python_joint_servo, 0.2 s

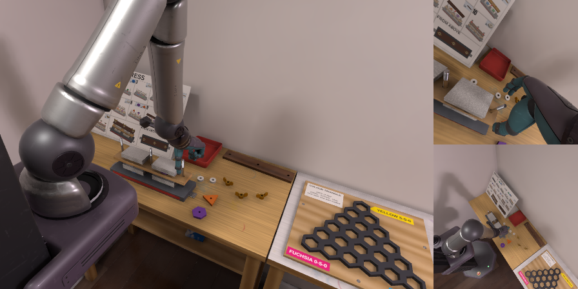R joints 26 38 14 133 -1 -27 -14, 440 -45 122, 0 0 -100, 100 -4 0, 70, tips 15 4 125, 24 89 126, 7 89 125, -10 40 65, -21 39 59. Torso joints 800. Base. Camera -204 -398 700, 77 30 -56, 41 -91 8
arm.servo_j([0.446, 0.665, 0.248, 2.323, -0.018, -0.464, -0.240])
arm.gripper.move(0.070)
arm.move_thumb(0.015, 0.004, 0.125)
arm.move_index(0.024, 0.089, 0.126)
arm.move_middle(0.007, 0.089, 0.125)
arm.move_ring(-0.010, 0.040, 0.065)
arm.move_little(-0.021, 0.039, 0.059)
torso.move(0.800)
base.move(0.000, 0.000, 0.000)

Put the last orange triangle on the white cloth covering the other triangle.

arm.servo_j([0.439, 0.750, 0.136, 2.255, 0.190, -0.519, -0.188])
arm.gripper.move(0.069)
arm.move_thumb(0.015, 0.005, 0.125)
arm.move_little(-0.021, 0.040, 0.059)
